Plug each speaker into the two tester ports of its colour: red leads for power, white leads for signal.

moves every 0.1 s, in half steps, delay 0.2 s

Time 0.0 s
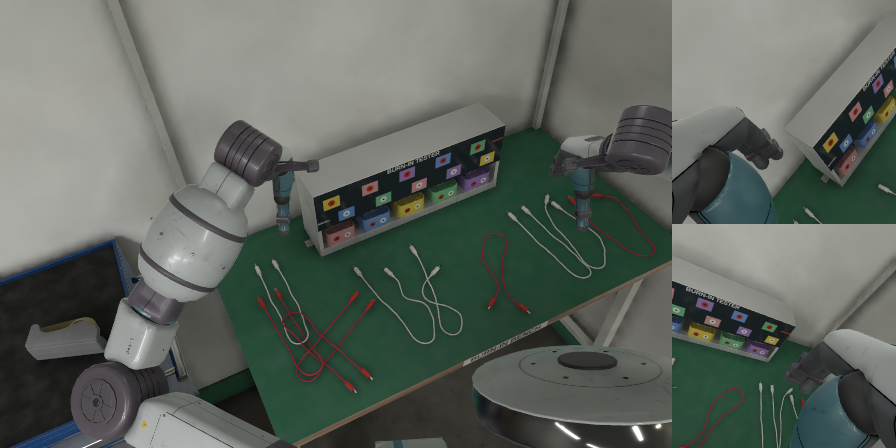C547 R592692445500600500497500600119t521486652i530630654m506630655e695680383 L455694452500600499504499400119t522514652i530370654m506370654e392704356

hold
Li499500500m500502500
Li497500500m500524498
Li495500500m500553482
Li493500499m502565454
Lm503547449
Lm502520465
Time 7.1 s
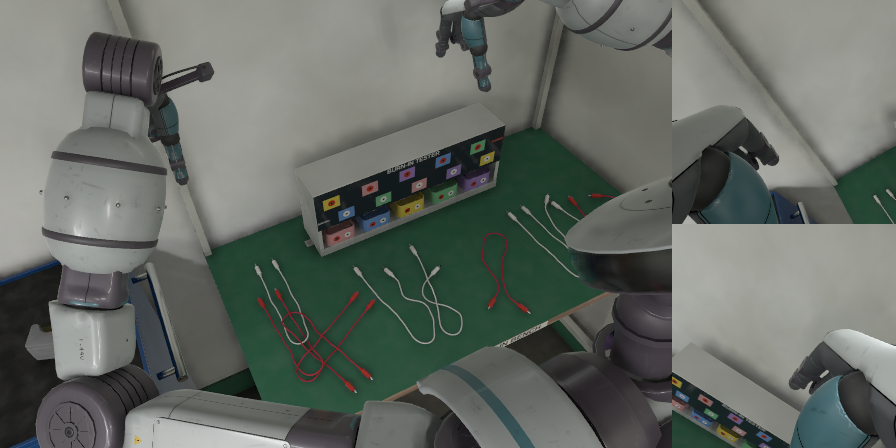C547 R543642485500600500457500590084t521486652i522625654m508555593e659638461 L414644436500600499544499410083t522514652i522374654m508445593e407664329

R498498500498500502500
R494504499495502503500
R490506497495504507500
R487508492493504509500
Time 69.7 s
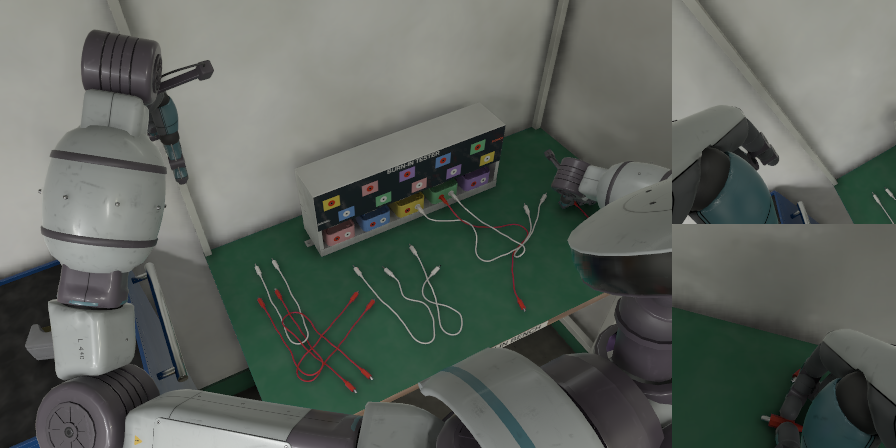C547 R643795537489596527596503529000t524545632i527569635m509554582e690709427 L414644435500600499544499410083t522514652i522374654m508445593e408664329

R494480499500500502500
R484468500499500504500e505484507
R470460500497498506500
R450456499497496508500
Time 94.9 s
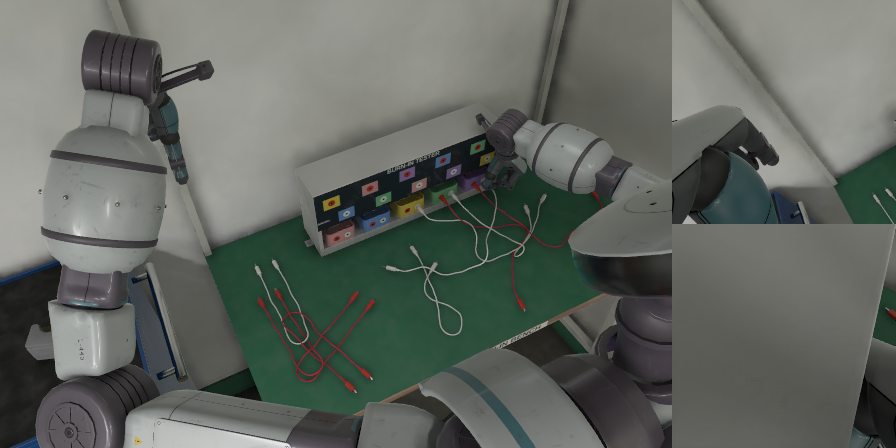C547 R585784544459591492583541537000t524548633i528566635m509555583e654713447 L414644435500600499544499410083t522514652i522374654m508445593e408664329

R494500513t503513493i503488493
R492498515
R492500513t504514492i503486492m500500499
hold
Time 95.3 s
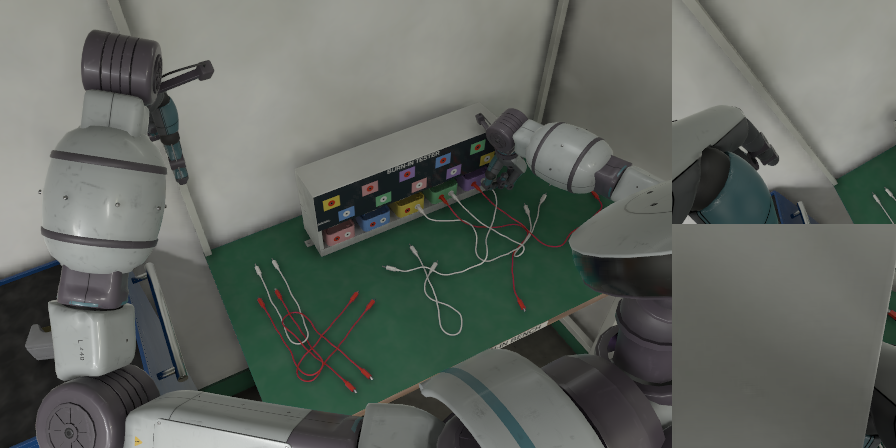C547 R585784545459591492583541537000t522548633i528566635m509555582e653712447 L415643435500600499544499410083t522514652i522374654m508445593e408664329

Rt505516492i503485491m500500498
hold
Rt505517491i503484490m500501499
Rt505514492i503486491
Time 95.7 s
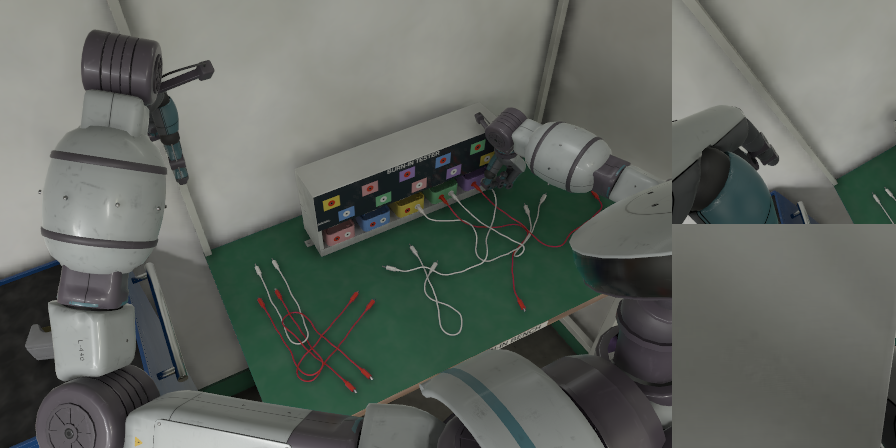C547 R585783546459591492583541537000t521548634i528566636m509555581e653712447 L415643435500600499544499410083t522514652i522374654m508445593e408664329

Rt504505496i501496495m500499505
R497502508t503494500i499508498m500500507
R497500504t503490501i499512499m500499507
R500500502t502489502i498512501
R504500499t500494500m500499506
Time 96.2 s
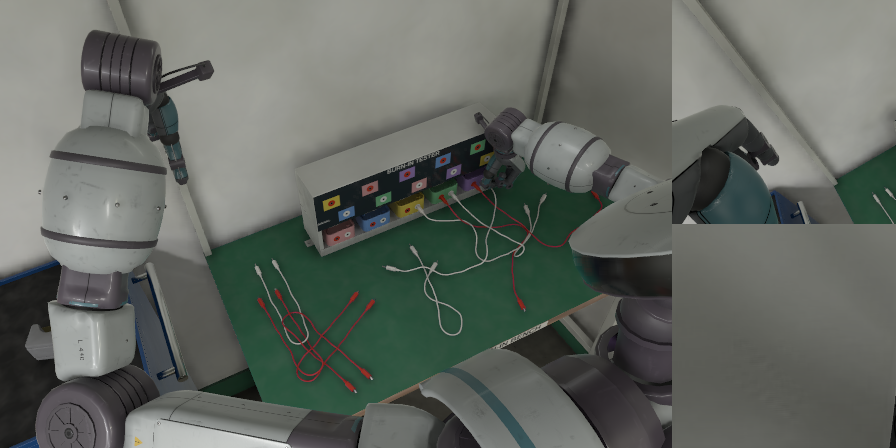C547 R584784546459591492583541537000t524546633i527569634m509555586e652712447 L414643435500600499544499410083t522514652i522374654m508445593e408664329

R505500495t500499499i500502501
R507492495i500499500
R509482493
R514476488
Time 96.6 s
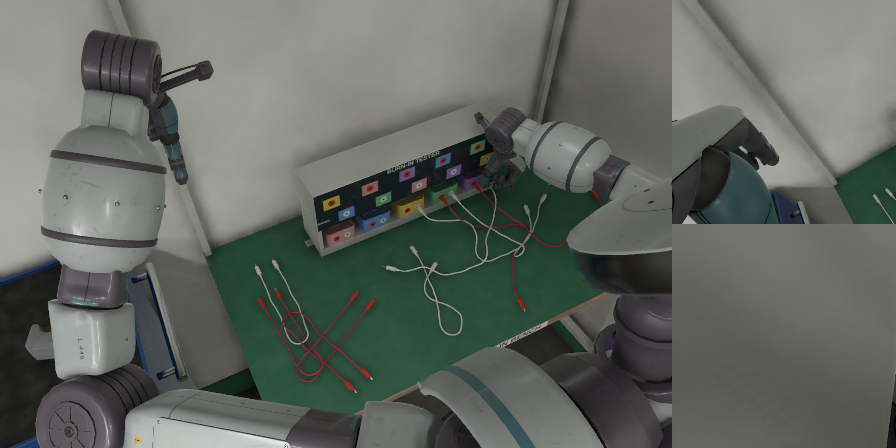C547 R585783546459591492583541537008t524538633i526579636m509554592e653712447 L414644436500600499544499410083t522514652i522374654m508445593e408664329

R519470478500502498500
R529466466503506496500
R536468457509514491500e559490480
R543478450514524486500e560492476
